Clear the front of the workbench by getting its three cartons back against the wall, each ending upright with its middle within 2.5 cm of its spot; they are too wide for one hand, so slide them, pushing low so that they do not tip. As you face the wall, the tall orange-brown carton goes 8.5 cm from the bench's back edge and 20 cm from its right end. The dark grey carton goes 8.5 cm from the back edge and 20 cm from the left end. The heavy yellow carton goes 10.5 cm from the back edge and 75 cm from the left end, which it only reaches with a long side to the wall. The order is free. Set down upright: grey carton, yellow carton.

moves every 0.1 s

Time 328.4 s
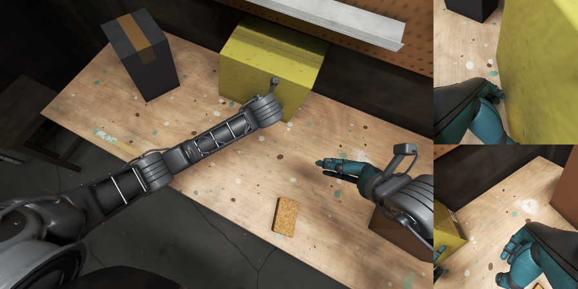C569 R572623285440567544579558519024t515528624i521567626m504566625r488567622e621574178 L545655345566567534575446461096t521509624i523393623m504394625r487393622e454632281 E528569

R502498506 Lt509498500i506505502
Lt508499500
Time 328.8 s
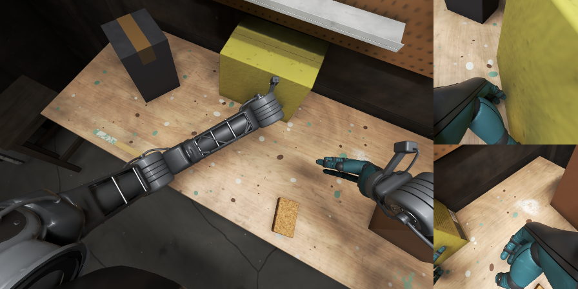C569 R572623286440567544579558519024t515528624i521567626m504566625r488567622e621574178 L545655346565567535575446462096t521509624i523394624m504394625r487393622e455631281 E528569

Lt504500500i504504501
Lt504501500i503505502
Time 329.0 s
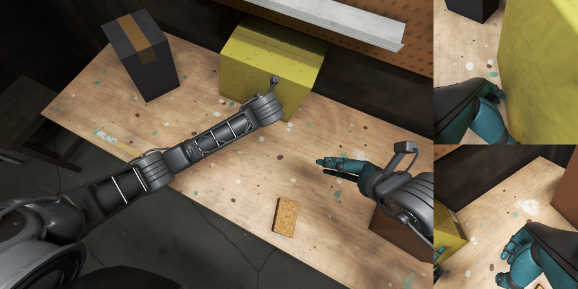C569 R572623286440567544579558520024t515528624i521567626m504566625r488567622e621574178 L545655346565567535575446462096t520509624i523394624m504394625r487393622e455631281 E528569

R501500500t500494500i500505500m500506500r500506500 L502495505t503502499i503507502
R505505493499503500500t500482500i500517500m500517500r500517500 L493494498502501501500t502502499i502509503
